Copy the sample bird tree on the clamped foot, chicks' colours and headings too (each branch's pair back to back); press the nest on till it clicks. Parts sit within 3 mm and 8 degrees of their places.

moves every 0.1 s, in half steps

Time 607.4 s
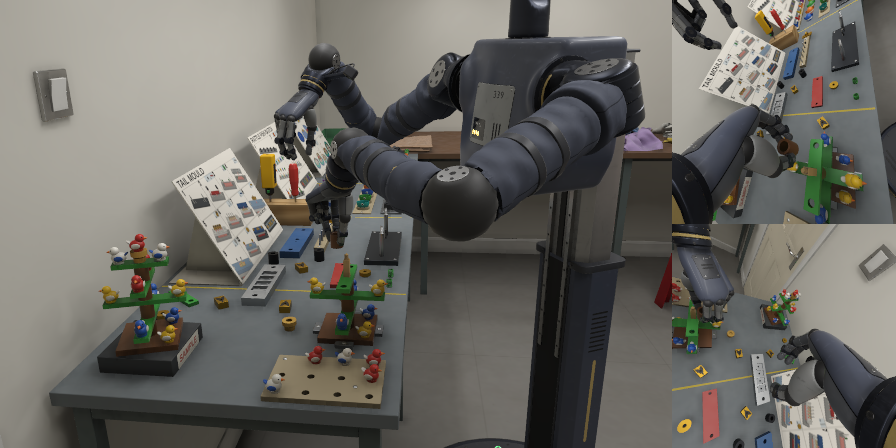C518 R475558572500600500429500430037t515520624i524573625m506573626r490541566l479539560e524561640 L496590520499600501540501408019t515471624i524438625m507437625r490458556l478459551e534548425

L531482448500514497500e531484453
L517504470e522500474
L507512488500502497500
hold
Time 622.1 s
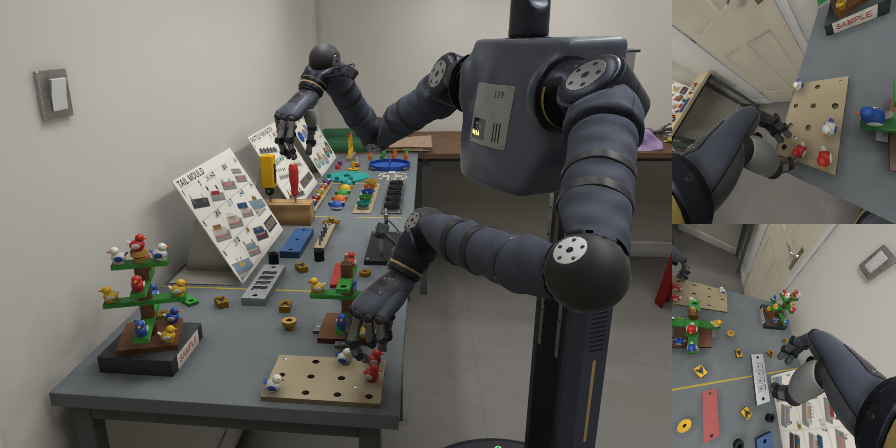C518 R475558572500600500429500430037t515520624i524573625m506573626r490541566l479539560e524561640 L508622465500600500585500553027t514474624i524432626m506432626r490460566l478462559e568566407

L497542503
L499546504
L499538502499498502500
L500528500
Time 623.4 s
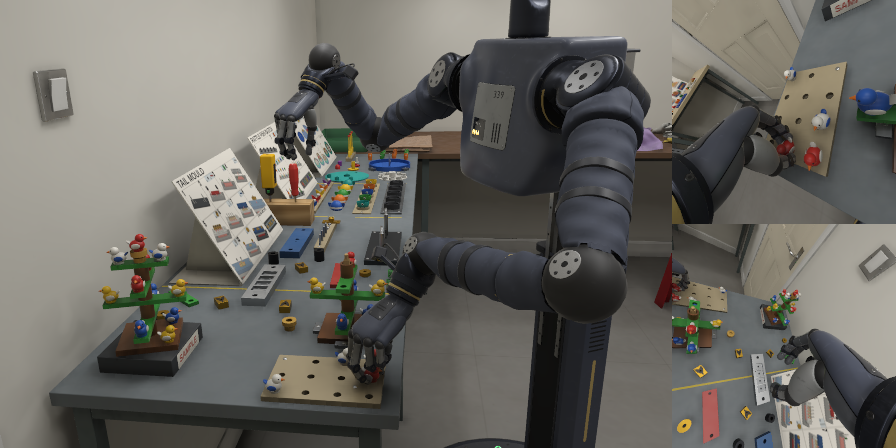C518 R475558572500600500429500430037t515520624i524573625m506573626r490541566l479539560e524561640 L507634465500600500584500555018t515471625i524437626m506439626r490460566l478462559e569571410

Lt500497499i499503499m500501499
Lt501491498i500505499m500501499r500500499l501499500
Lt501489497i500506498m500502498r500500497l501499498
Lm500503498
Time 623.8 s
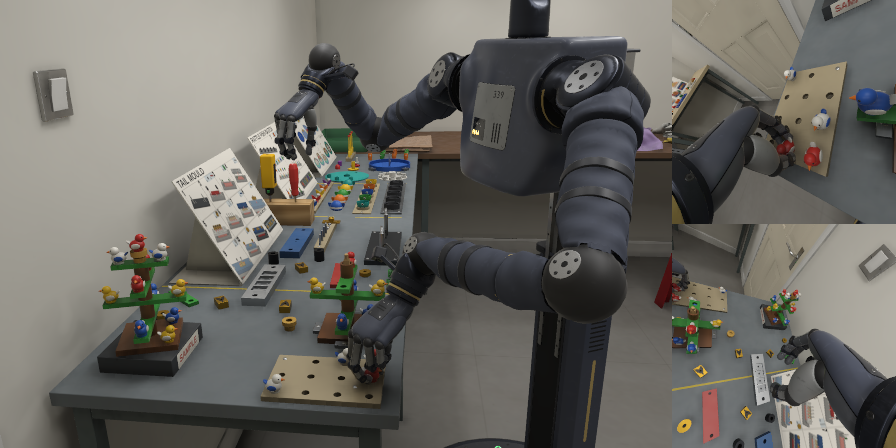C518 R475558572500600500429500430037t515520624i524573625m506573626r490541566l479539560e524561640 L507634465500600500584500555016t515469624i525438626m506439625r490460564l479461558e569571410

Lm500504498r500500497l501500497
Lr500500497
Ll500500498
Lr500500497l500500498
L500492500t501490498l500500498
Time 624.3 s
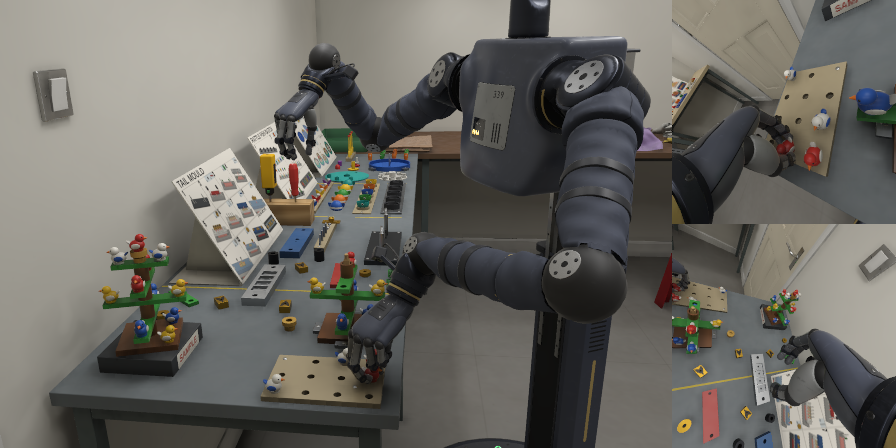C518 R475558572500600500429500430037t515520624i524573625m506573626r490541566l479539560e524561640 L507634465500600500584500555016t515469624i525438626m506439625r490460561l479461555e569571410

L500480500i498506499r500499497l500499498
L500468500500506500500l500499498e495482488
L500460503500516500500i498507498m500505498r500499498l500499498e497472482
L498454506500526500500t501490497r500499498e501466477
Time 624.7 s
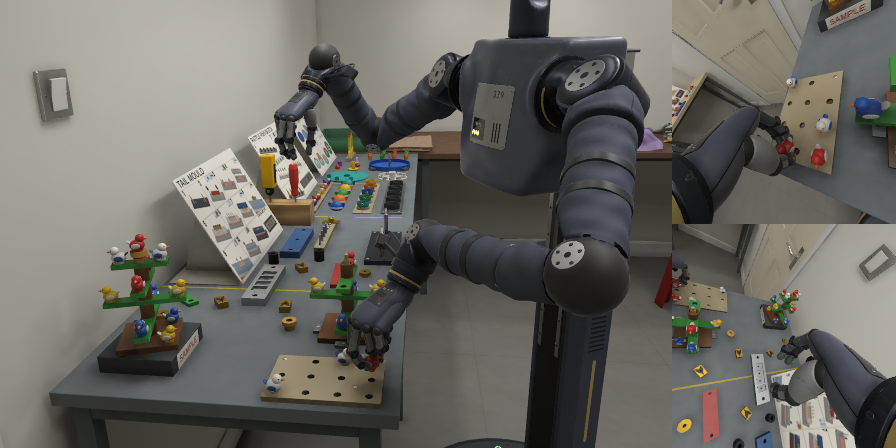C518 R475558572500600500429500430037t515520624i524573625m506573626r490541566l479539560e524561640 L507626466500600500588500548016t515469625i524438626m506439625r490459558l478459552e568567408

L497448510500534500500t501489497l500499499e502464476
L496448517500538500500r500499499l500499499e498464477
L495450525500538500500r500498499
L493456530501538498500t501488497
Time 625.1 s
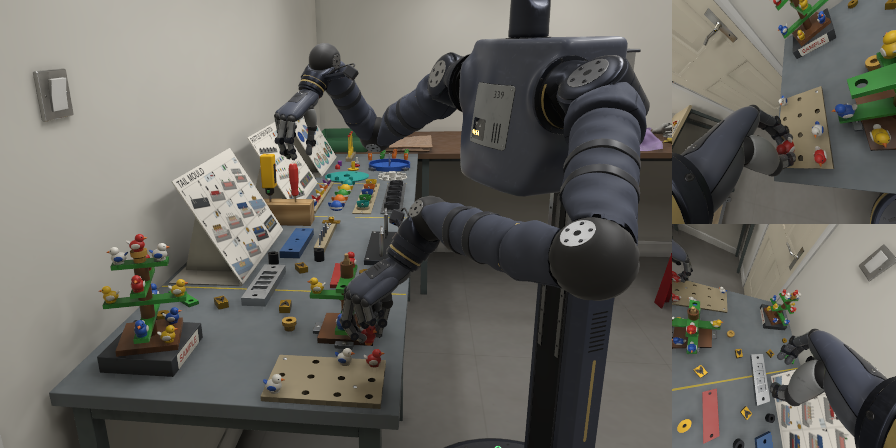C518 R475558572500600500429500430037t515520624i524573625m506573626r490541566l479539560e524561640 L506615470500600500598500522016t515469625i524438626m506439625r490457556l478458551e568560404

L490462534501538498500
L491466536500538500500
L489470541500538500500
L488474542500538500500
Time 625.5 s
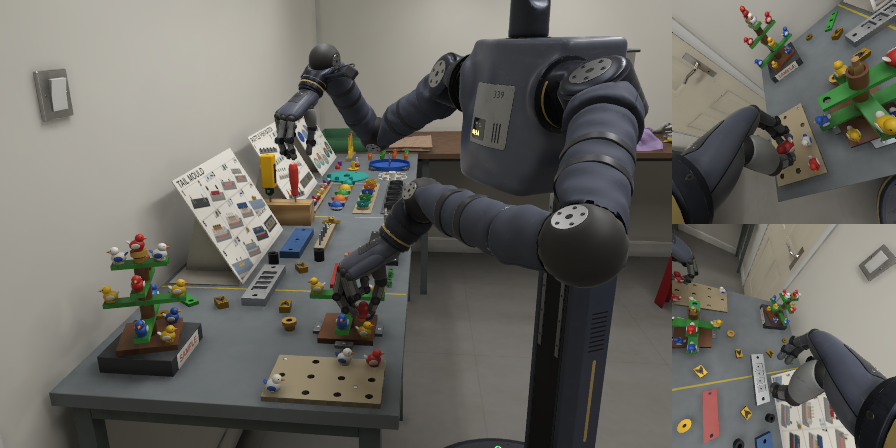C518 R475558572500600500429500430037t515520624i524573625m506573626r490541566l479539560e524561640 L504608478500600499600500494016t515469625i524438626m506439625r490457556l478458551e564556403

L488476542500538500500e473478504
L490478544503538500500e472476505
L488478545503538500500
L488476545500538500500
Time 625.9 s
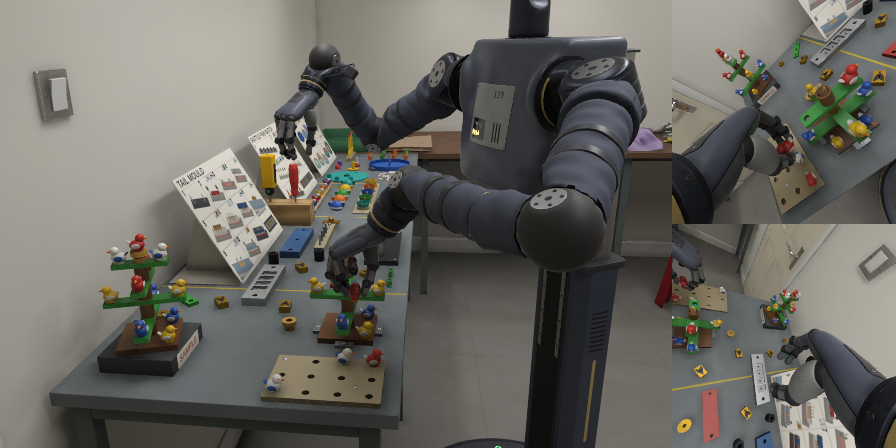C518 R475558572500600500429500430037t515520624i524573625m506573626r490541566l479539560e524561640 L501604488500600500594500466016t515469625i524438626m506439625r490457556l478458551e558551404

L486476548500538500500
L486480551500536500500
L486482554500536500500
L488492545500528500500
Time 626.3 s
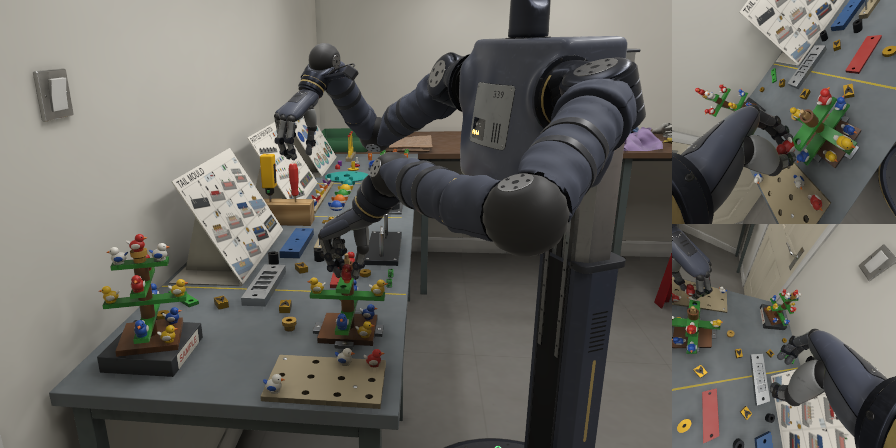C518 R475558572500600500429500430037t515520624i524573625m506573626r490541566l479539560e524561640 L498599499500600499581500442016t515469625i524438626m506439625r490457556l478458551e549548409

L491508529503518500500
L496516515503510500500
hold
L502502501
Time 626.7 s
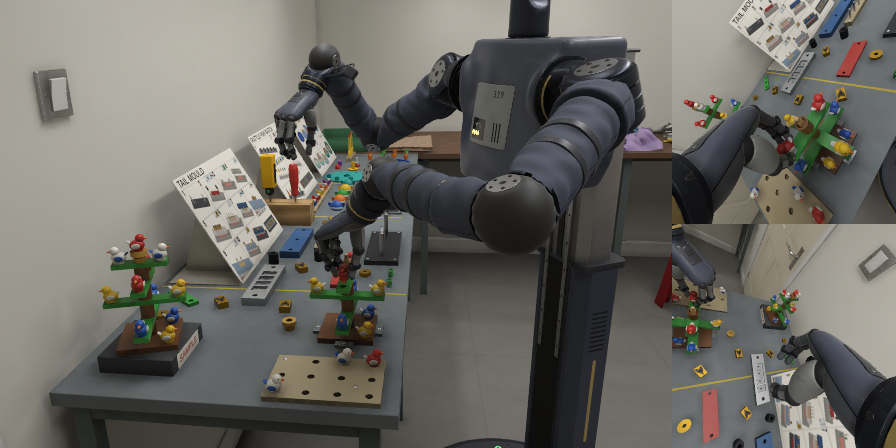C518 R475558572500600500429500430037t515520624i524573625m506573626r490541566l479539560e524561640 L497602502500600500577500437016t515469625i524438626m506439625r490457556l478458551e547548411

hold
hold
L502506501
L502510501
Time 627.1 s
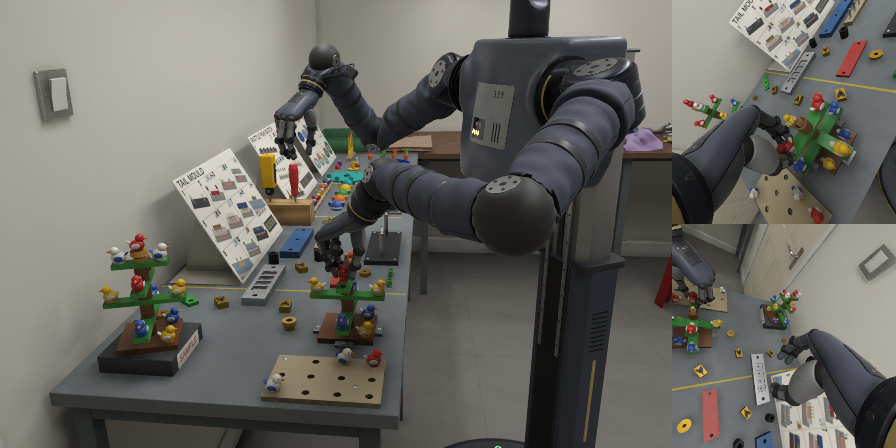C518 R475558572500600500429500430037t515520624i524573625m506573626r490541566l479539560e524561640 L498603502500600500578500437016t515469625i524438626m506439625r490457556l478458551e547549411

L500510500
L498506499
L497504500
L497504500
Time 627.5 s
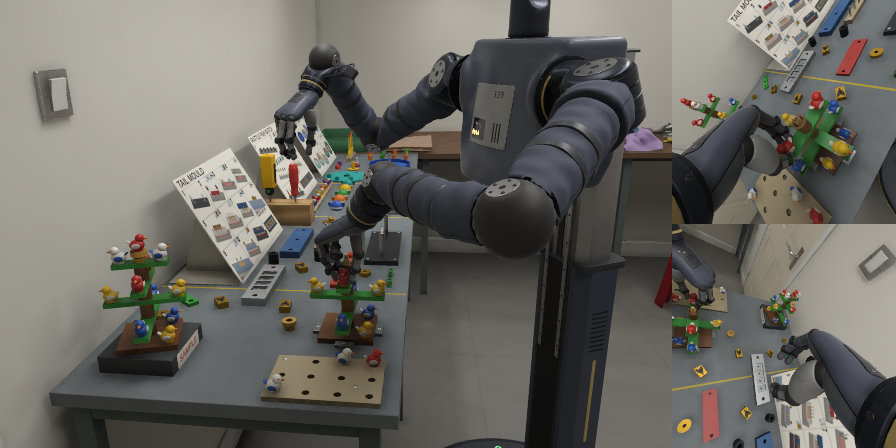C518 R475558572500600500429500430037t515520624i524573625m506573626r490541566l479539560e524561640 L497604502500600500578500437016t515469625i524438626m506439625r490457556l478458551e547550412

L498504499
L500504500
hold
Lt500488496i499507498m500504499
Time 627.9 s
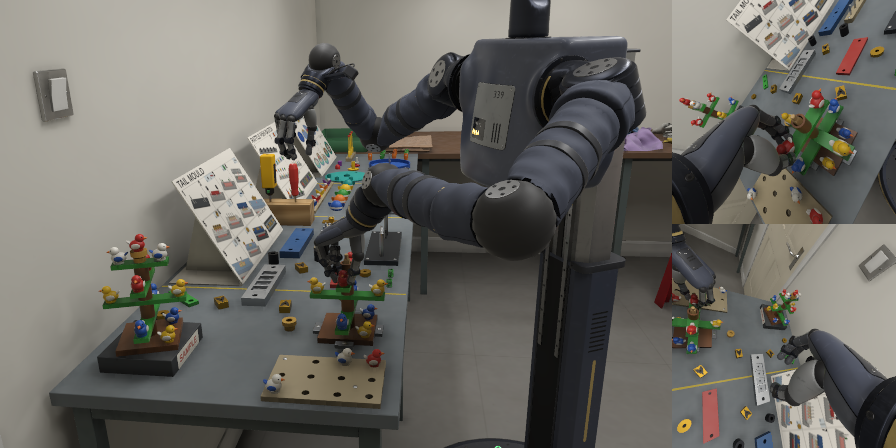C518 R475558572500600500429500430037t515520624i524573625m506573626r490541566l479539560e524561640 L497605502500600500578500437016t515469625i524438626m506439625r490457556l478458551e547550412

hold
hold
L500504500
L500506500t501491498i499505499m500504499
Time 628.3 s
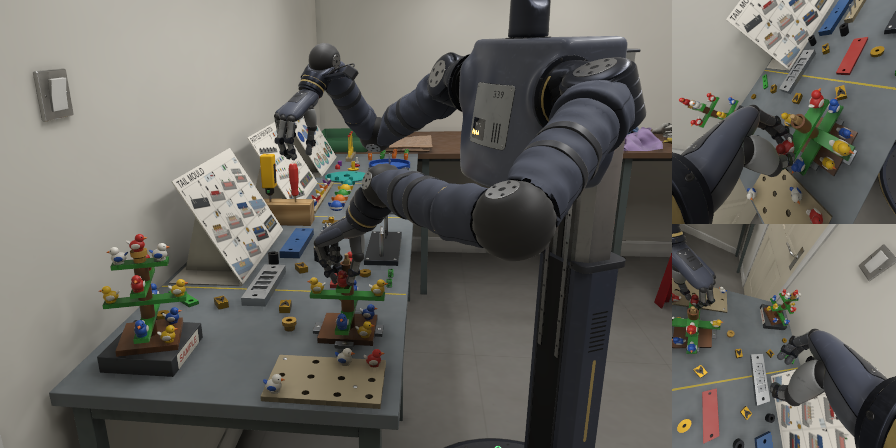C518 R475558572500600500429500430037t515520624i524573625m506573626r490541566l479539560e524561640 L497605502500600500578500437016t514469624i524438626m506438626r490457556l478458551e547550412

Lt500497499i500502499m500501499
L503502500t500501500i500499500m500499500
Lt500502500i500498500m500498500
Lt500503500i500497500m500497500
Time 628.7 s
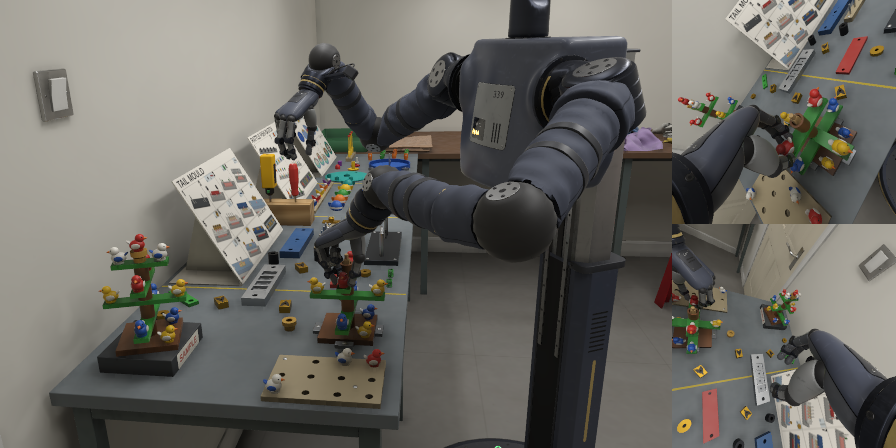C518 R475558572500600500429500430037t515520624i524573625m506573626r490541566l479539560e524561640 L497606502500600500578500437020t514471624i524436626m506437626r490457556l478458551e547551412

L500500500t500504500i500496500m500496500
Lt501504500i500495500m500495500r500502504l500501504e496490499
Lt501502500i499497500l500501503
Lr500502507l501502506
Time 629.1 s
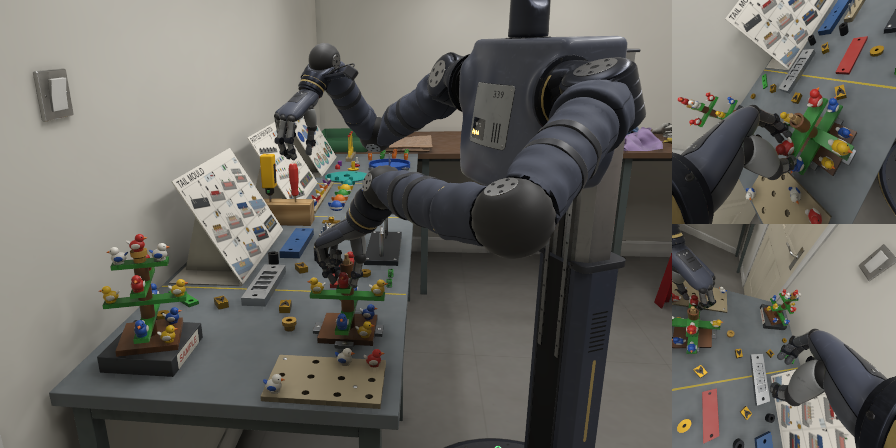C518 R475558572500600500429500430037t515520624i524573625m506573626r490541566l479539560e524561640 L497606502500600500578500437028t514475624i524432626m506432626r490459559l478459554e547550412

Lr500500504l501501503
R498502499t500501500m500499500 L500496500r500500504l500500503
R485514496t501505499i499497499m500497499r500500499l500501499 L500482500l500500502
R468528492t500501500i499500500m500499500r500499500l500501500 L500468497r500500502
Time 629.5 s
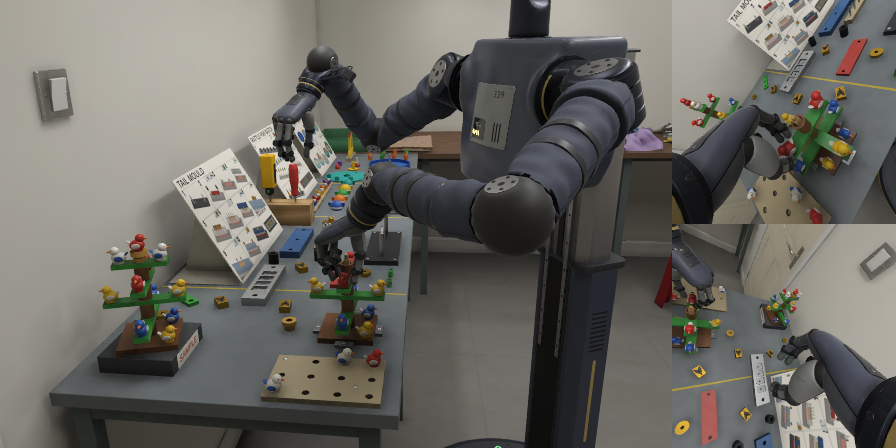C518 R473560571500600500429501430033t515523624i524571625m506571625r490540566l478539559e524561640 L497603502500600500578500437028t515475624i523432626m506431626r490459564l478460558e546549412

R449544486i500499500 L504456485500496500500r500500502
R436558483499502502500i500501500r500500501 L510450469500494500500l501500501
R427566481 L515446445500490500500r500501501
R426570480 L522446424500486500500
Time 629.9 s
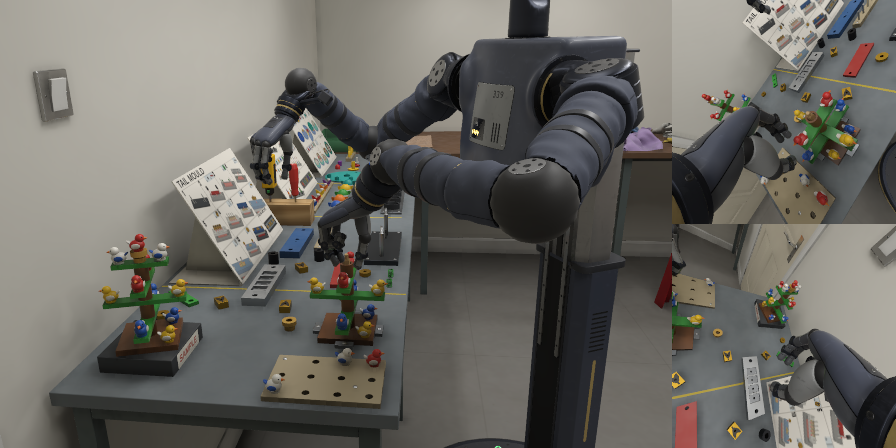C518 R459573568501600500429500430035t515522624i523572625m506572626r490540566l478540560e521566635 L500592493500600500581500442028t515475624i523432626m506431626r490460566l479461559e551543406

R426570480502502501500 L526448412500484500500
R424570478 L529452409498482499500
R424570478500504503500 L526452410498482499500
R423570480 L525452411500482500500
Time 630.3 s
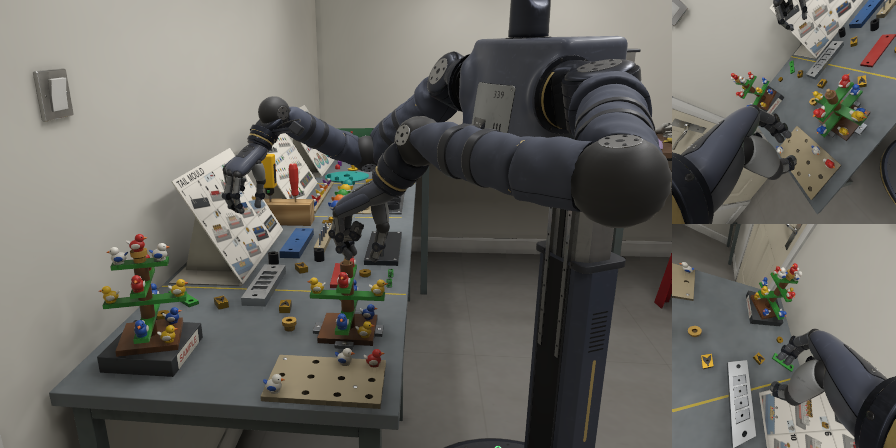C518 R443588563501600500427501431035t515522624i523572625m506572626r490540566l478540560e517571626 L505582474499600500588501453028t515475624i523432626m506431626r490460566l479461559e568535395

R424570481499502502500 L526452410501482498500
R424570481499502502500 L526454410500482497500e596462473
R423570480 L526454410498482499500e593462482
R423570480500502503500 L526452412500482500500
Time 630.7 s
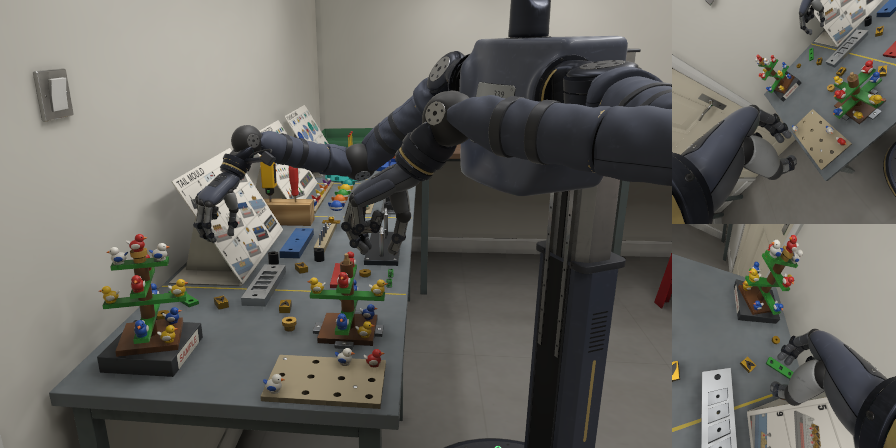C518 R427603559501600500427501432035t515522624i523572625m506572626r490540566l478540560e511574615 L511572454500600500594500465028t515475624i523432626m506431626r490460566l479461559e589527389

R424570481 L526452412500482500500
R427570481500504503500 L526452410498482499500
R432570482 L525456414498484499500
R440568484 L521460421500488500500
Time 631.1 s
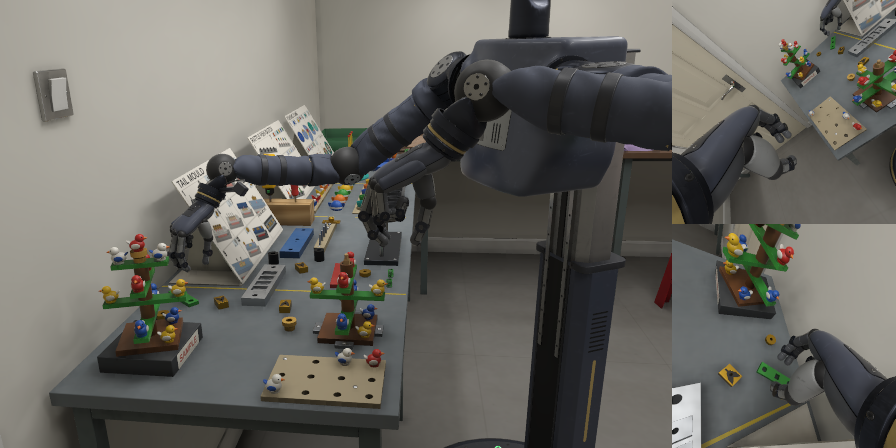C518 R412618555501600500426501433035t515522624i523572625m506572626r490540566l478540560e503574601 L517562436499600500597500477028t515475624i523432626m506431626r490460566l479461559e608523390

R459558489 L517468439501490498500
R478544495 L512478458
R492522501 L507488480
R497506500
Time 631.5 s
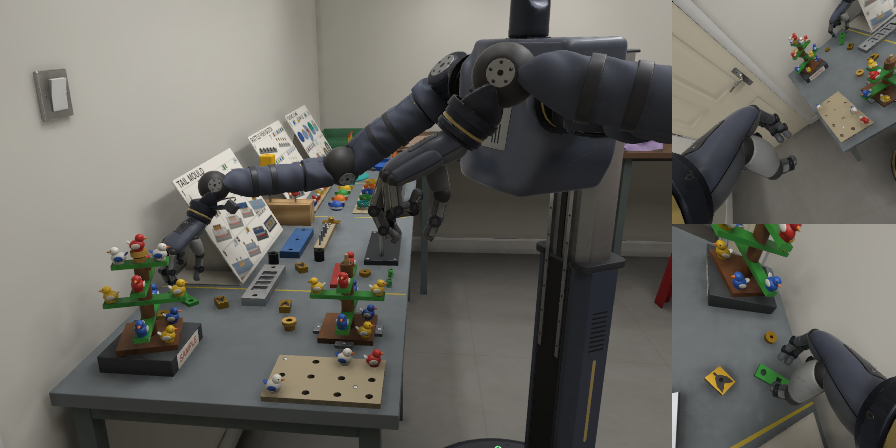C518 R407626554500600500425500433035t515522624i523572625m506572626r490540566l478540560e499572594 L519558428500600500598500480028t515475624i523432626m506431626r490460566l479461559e615522391

L500500500500498500500
L500500500
hold
R500502500
R500522500
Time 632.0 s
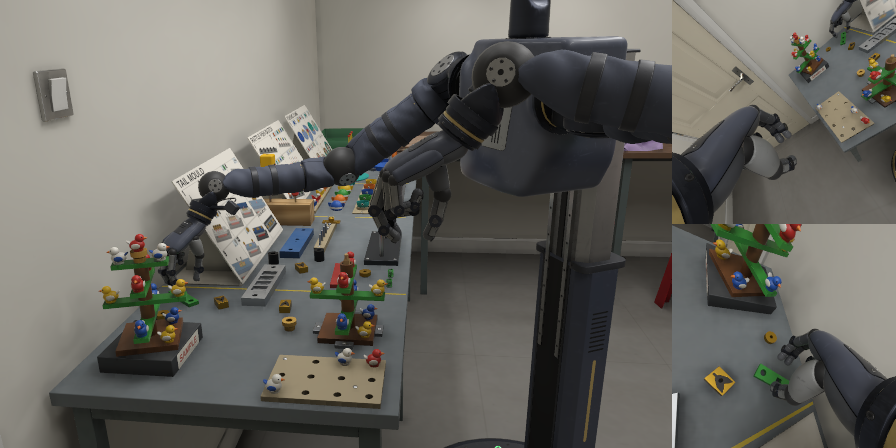C518 R407626554500600500425500433035t515522624i523572625m506572626r490540566l478540560e499572594 L519558428500600500598500481028t515475624i523432626m506431626r490460566l479461559e615522391

R500542500
R500548500
R500540497
R501528498
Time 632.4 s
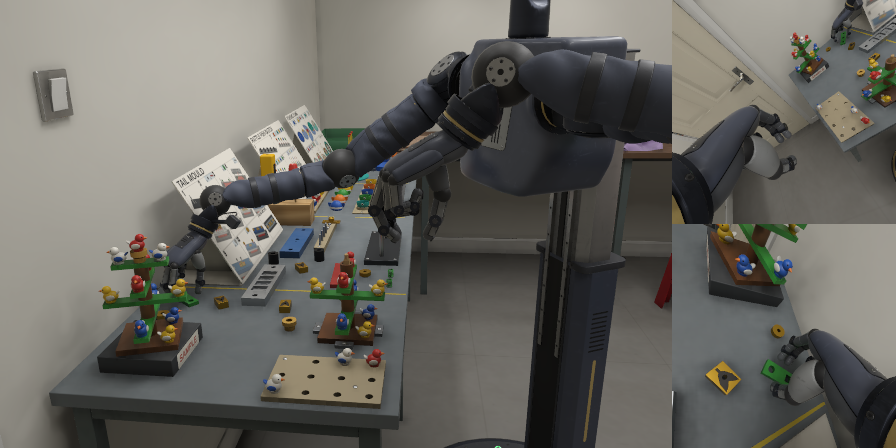C518 R407635554500600500425500433035t515522624i523572625m506572626r490540566l478540560e499573590 L519558428500600500598500481028t515475624i523432626m506431626r490460566l479461559e615522391

R500518500
R500510500
hold
Rt500501500
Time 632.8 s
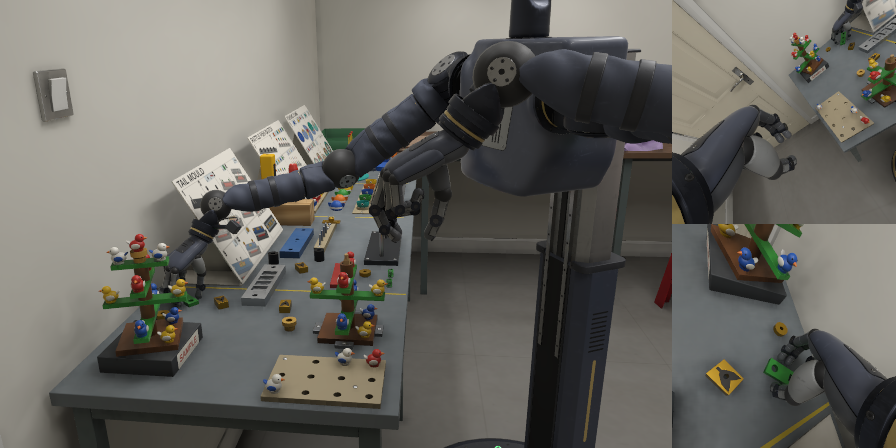C518 R407637554500600500425500433036t515521624i523572625m506572625r490540566l478540560e499572589 L519557428500600500598500481028t515475624i523432626m506431626r490460566l479461559e615522391

Rt500505500i500498501m500495500
Ri500497501
Ri500496500m500495500
Rt500505500i500494500m500494500
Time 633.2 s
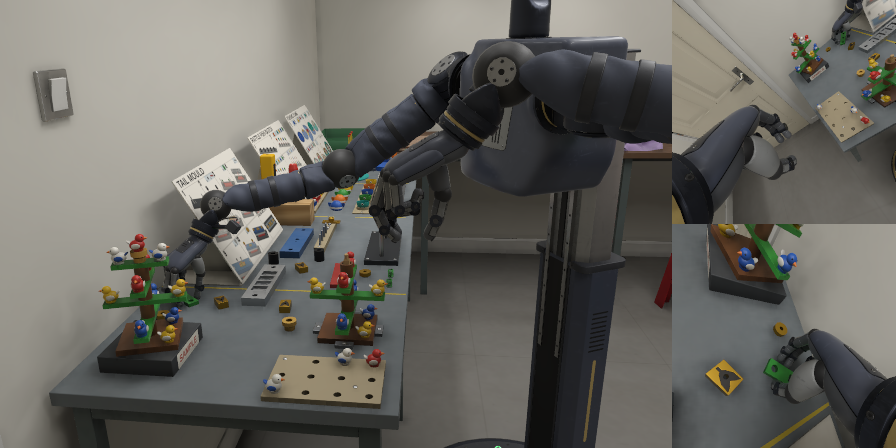C518 R407637554499600500425500433028t515524624i523569626m506567626r490540566l478540560e499572589 L519557428500600500598500481028t515475624i523432626m506431626r490460566l479461559e615522391

Rt500505500i500494500m500495500
Ri500495500m500494500
Rt500501500i500494500m500500499
Ri500494499m500500499
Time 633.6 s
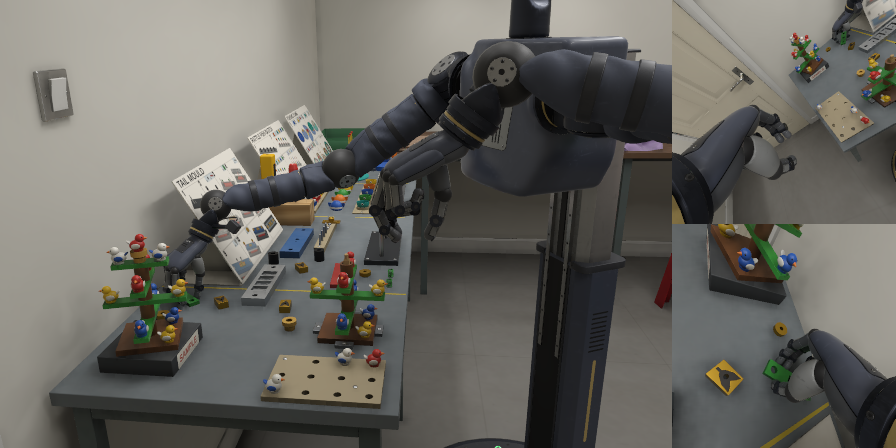C518 R407637554500600500425500433023t515525625i524563626m506564626r490540566l478540560e499572589 L519557428500600500598500481028t515475624i523432626m506431626r490460566l479461559e615522391

Rt500506499i500498499m500497499
Rt501513497i499497498m500493498r500500498l501500498
Rt502519495i499494498m499491497r500500497
Rt502520495i499493498r500500497l501500497
